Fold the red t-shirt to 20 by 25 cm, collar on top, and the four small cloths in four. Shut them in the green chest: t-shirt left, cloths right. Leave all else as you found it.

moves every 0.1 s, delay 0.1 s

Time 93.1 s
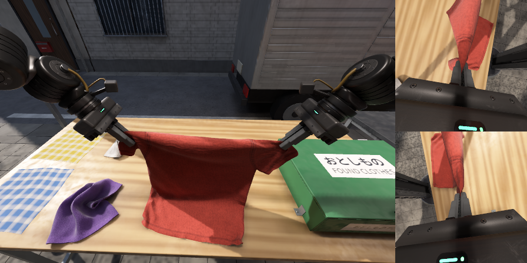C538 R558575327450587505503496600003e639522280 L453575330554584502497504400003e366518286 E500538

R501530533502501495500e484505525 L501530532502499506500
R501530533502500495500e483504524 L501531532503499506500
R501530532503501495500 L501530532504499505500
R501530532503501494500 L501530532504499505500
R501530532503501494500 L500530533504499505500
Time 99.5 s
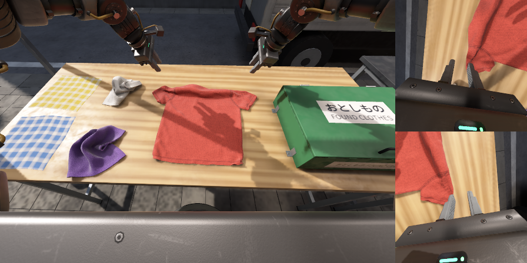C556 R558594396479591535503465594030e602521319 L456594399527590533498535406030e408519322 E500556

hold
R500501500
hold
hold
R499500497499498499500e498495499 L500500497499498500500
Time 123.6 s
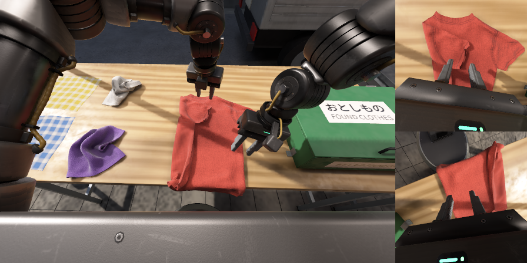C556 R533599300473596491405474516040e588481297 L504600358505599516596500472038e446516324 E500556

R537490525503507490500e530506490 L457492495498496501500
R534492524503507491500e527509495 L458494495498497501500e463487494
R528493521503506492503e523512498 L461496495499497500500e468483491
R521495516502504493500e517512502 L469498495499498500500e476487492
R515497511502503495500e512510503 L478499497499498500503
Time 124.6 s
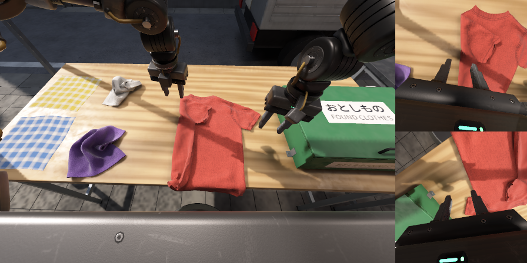C556 R554593314491600501405491529045e607486292 L478595354503599514598500480046e422508320 E500556

hold
hold
hold
L502501503501503500500
L504502507502506499500
L506504511504510498500
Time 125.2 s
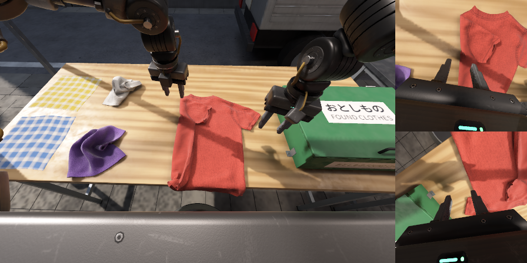C556 R554593314491600501405491529045e607486292 L478596355503599514597500477046e422508320 E500556

L507506514505513496500
L509508516506515496500
L511509517506515496500
L513511517506516496500
L514512517506516495500
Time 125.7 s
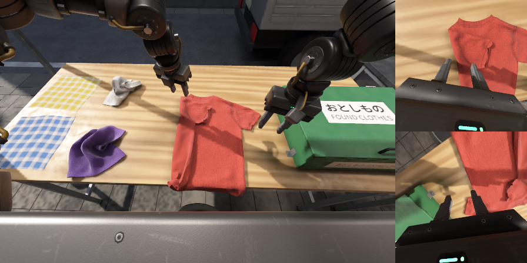C556 R554593314491600501405491529045e607486292 L483599362513597521589498455046e421512322 E500556

L514513517506516495500
L514513518506516495500
L515515518506516496500
L516515518507516496500
L518516517507517496500
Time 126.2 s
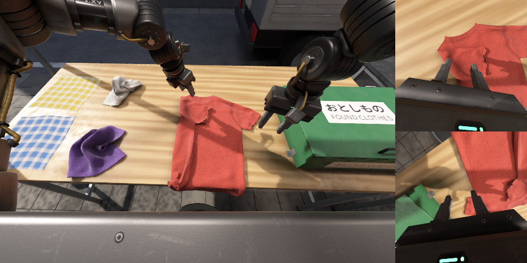C556 R554593314491600501405491529045e607486292 L490606371527593525573497432046e420520325 E500556

L517516517506516495500
L518516518506516494500
L519517519506515493500
L523518520505515493500
L524520519504515492500
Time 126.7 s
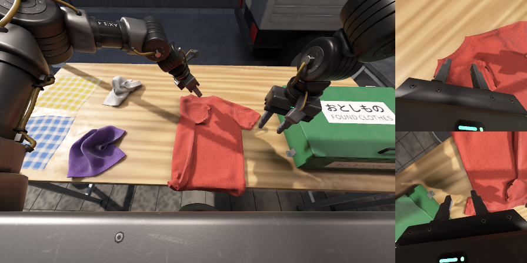C556 R554593314491600501405491529045e607486292 L500615381543587525551500414046e422531328 E500556

L519521514504513493500
L511522508503510494500
L505521503502505496500
L501519501
L500511500
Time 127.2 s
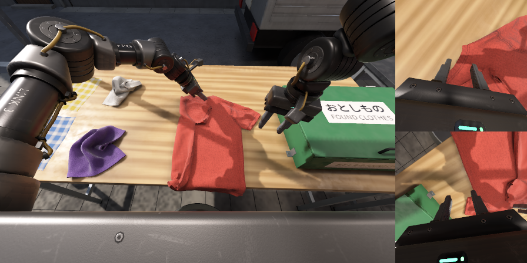C556 R554593314491600501405491529045e607486292 L506626386555581520535500406046e427544330 E500556

L500504500500500500500
hold
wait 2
L500501500
L501502500
L502502500
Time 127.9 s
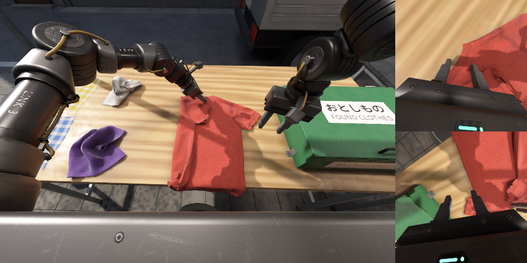C556 R554593314491600501405491529045e607486292 L506628386555581520535500406046e427546331 E500556

L501501500500500500489
L501501499
L501501498500500500477
L502500497
L501501497500500500490
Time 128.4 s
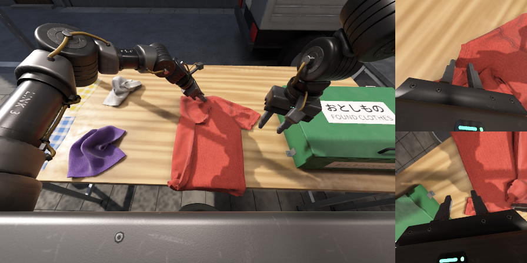C556 R554593314491600501405491529045e606486292 L507629386555581520535500406023e427547331 E500556

L502502496
L502502496500500500494
L503503496500500500494
L502503498500500500495
L501502498
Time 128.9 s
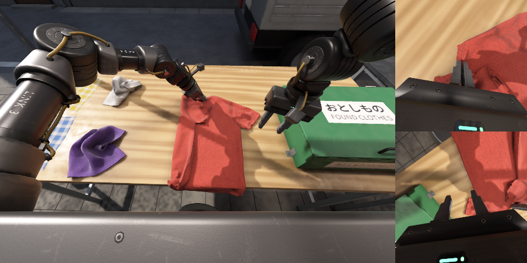C556 R554593314491600501405491529045e607486292 L508629384555581520535500406004e427547331 E500556

R500500501 L500503499
hold
hold
L501501503501501501500
L501499507503502501500
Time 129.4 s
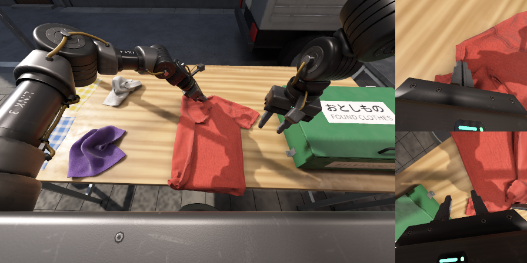C556 R554593314491600501405491529045e607486293 L508629384555581521535500406002e427547331 E500556

L501498514506503500500
L500497519508502499500
L501498521509501499500
L501498521509500499500
L501499521509501499500
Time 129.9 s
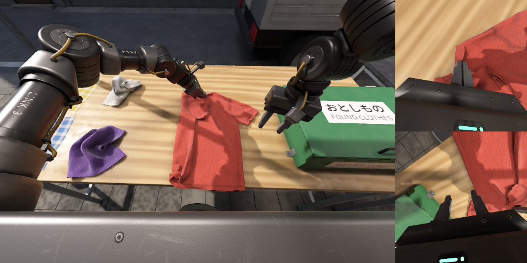C556 R554593314491600501405491529045e606486292 L509628391556578527532510406002e429547331 E500556

L501500522509500498500
L501500523509500498500
L500500522508500498500
L500500517506500499500
L500500511504500499500
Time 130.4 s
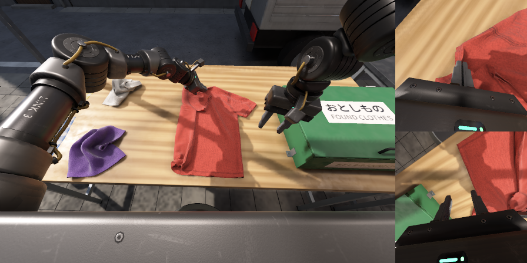C556 R554593314491600501405491529045e606486292 L509628402558572537531522408002e431552331 E500556

L501499506
L500500502501500500500
hold
hold
hold
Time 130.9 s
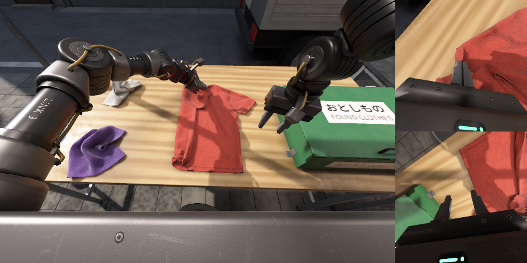C556 R554593314491600501405491529045e606486292 L509628405559570540531526409002e432553331 E500556

L500500500500500500518
hold
hold
hold
hold
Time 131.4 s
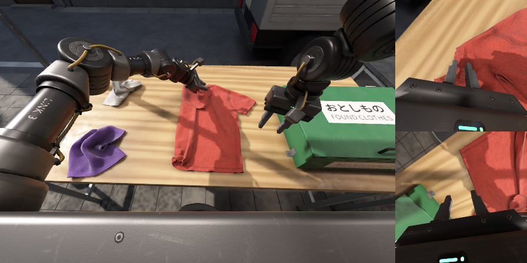C556 R554593314491600501405491529045e606486292 L509627405559570540531526409020e432553331 E500556

hold
L498496508
L496491514499499501504
L493482512498496501500
L491476502495493502508
L487471492493490503500
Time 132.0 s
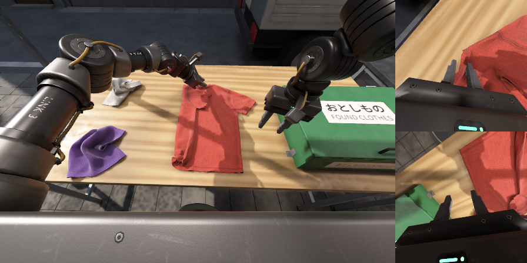C556 R554593314491600501405491529045e606486292 L507623409557572540534524409028e434552331 E500556

L485470485491488504503
L484473481490487504500
L485480478490487505500
L485484474490487505500
L485486470490487505500
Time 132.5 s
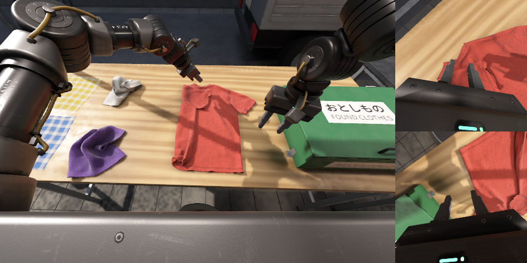C556 R554593314491600501405491529045e606486292 L500610400543582539552513416031e429536330 E500556

L484487464490487505500
L484488460490487505504
L485489456490488505500e492475492
L485489454490487505505
L485490452490487505500
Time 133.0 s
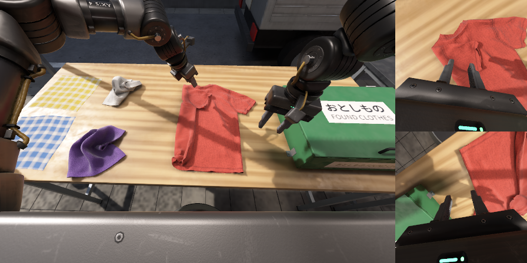C556 R554593314491600501405491529045e607486292 L492603381528590533569505428036e423524327 E500556

L485491450490487505500
L486492448490487505500
L487494448490488506503
L490494448489488506500
L492496449489487505500e504486495
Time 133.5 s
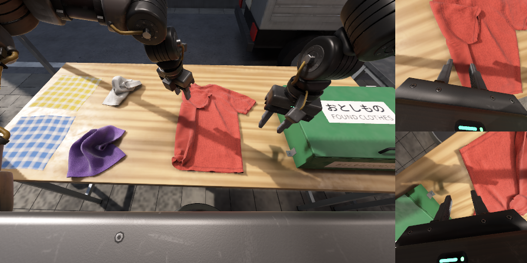C556 R554593314491600501405491529045e607486292 L485599356513597522583501445039e420515323 E500556

L493497451489487505500e506487495
L494498452490487505500
L497500454489487504500
L499503457489487503500
L501507458488487503500
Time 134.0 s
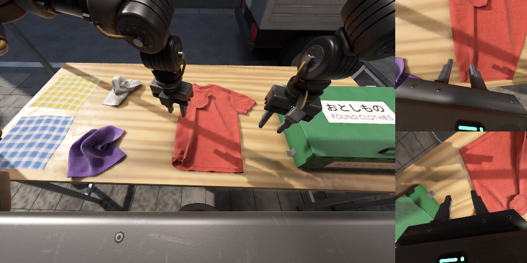C556 R554593314491600501405491529045e606486292 L482598332503600507594500465039e422509321 E500556

L502511459488488503500
L503514459488488502500
L504516460489488502500
L505516464490488502500e508515507
L505516469491490502500e509513506
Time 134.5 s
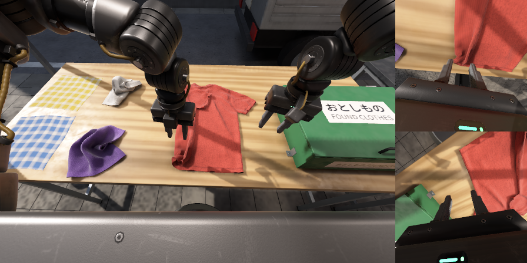C556 R554593314491600501405491529045e607486292 L483604312499599488599499487039e425515324 E500556

L504513476493493502500e506513506
L503509484495495501500e504511504
L501504492
hold
L500500499
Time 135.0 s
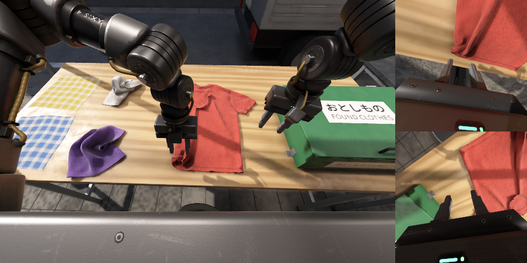C556 R554593314491600501405491529045e606486292 L485609303499598479600501497039e428520326 E500556

hold
hold
L501505500
L502511500500499500500
L504520499
L505526498500498499497
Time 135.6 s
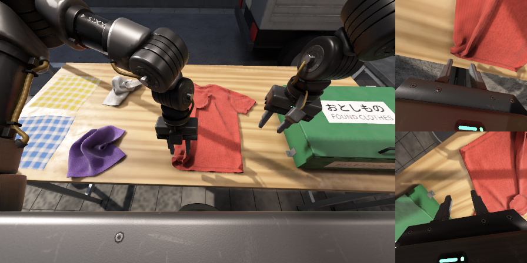C556 R554593314491600501405491529045e607486292 L485611303499598479600501497039e429522327 E500556

L505530498500498499500
L505529498
L504522499500499500500
L503514499
L502506500501499500500
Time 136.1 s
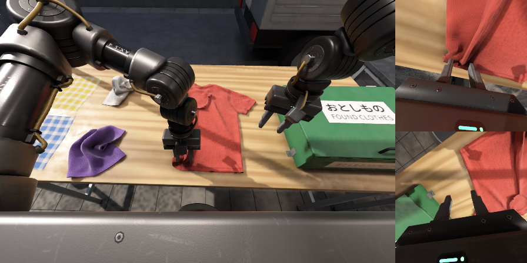C556 R554593314491600501405491529045e607486292 L488625302500598479600500500036e432533329 E500556

hold
hold
hold
L499500500500500500482
hold
hold
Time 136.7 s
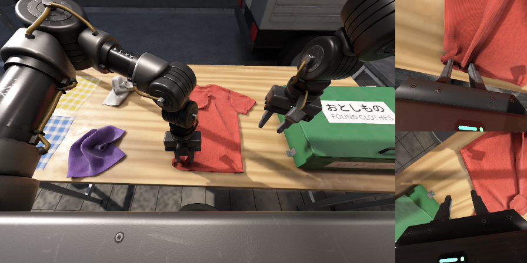C556 R554593314491600501405491529045e607486292 L488626302500598479600500501036e433535330 E500556

hold
hold
hold
L500500500500500500491
L500500500500500500491
L500500500500500500495
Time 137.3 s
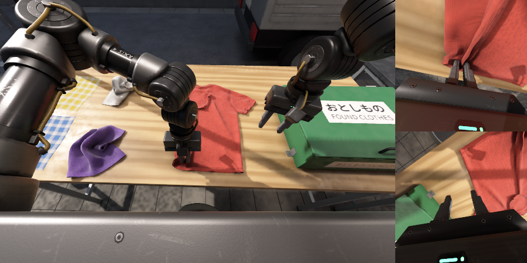C556 R554593314491600501405491529045e606486292 L488626302500598479600500501008e433535330 E500556

hold
hold
hold
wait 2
L501498498499500502500
L502496495499500506500
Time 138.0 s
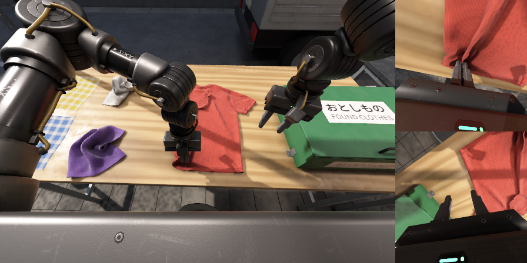C556 R554593314491600501405491529045e607486292 L488626302500598479600500501003e433535330 E500556

L504494493499500510500
L505494492499500513500
L505495492498500515500e544484492
L504497493498500516500e548481488
L504499494498499516500e547488487
